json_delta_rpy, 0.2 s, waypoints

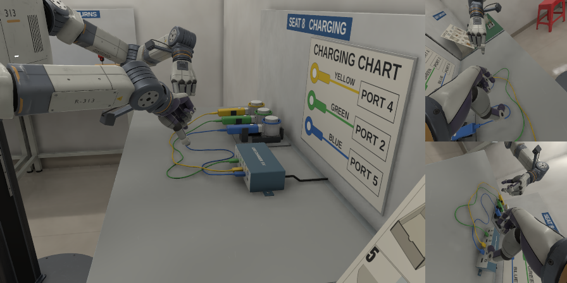R 562 -97 143, 48 26 -84, -23 96 17, 39, tips 15 10 115, 15 84 116, 7 44 74, -9 40 67, -21 39 59. L 486 138 150, -10 -9 -99, -29 96 -6, 39, tips 15 -9 115, 15 -84 116, 6 -44 74, -10 -40 66, -21 -39 60. Base. Camera 711 -848 435, -10 92 -38, 99 11 -1

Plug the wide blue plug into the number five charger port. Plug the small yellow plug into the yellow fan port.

{"right": {"position": {"x": -11.9, "y": -2.3, "z": 8.0}, "rotation": {"roll": 0.1, "pitch": 0.3, "yaw": 0.2}, "thumb": {"thumb_x": -0.1, "thumb_y": -0.1, "thumb_z": 0.0}, "index": {"index_x": 0.0, "index_y": 0.2, "index_z": 0.0}, "middle": {"middle_x": 0.0, "middle_y": 0.0, "middle_z": 0.1}, "ring": {"ring_x": -0.1, "ring_y": 0.2, "ring_z": 0.0}, "little": {"little_x": 0.2, "little_y": 0.0, "little_z": 0.0}}, "left": {"position": {"x": -1.1, "y": -0.1, "z": 0.0}, "rotation": {"roll": 0.0, "pitch": 0.2, "yaw": -0.1}, "thumb": {"thumb_x": -0.1, "thumb_y": 0.1, "thumb_z": 0.0}, "index": {"index_x": 0.2, "index_y": 0.1, "index_z": -0.5}, "middle": {"middle_x": 0.0, "middle_y": 0.5, "middle_z": -0.6}, "ring": {"ring_x": 0.0, "ring_y": 0.1, "ring_z": -0.2}, "little": {"little_x": 0.2, "little_y": 0.1, "little_z": -0.6}}, "base": {"forward": 0.1, "left": 0.0, "turn_left": 0.0}}
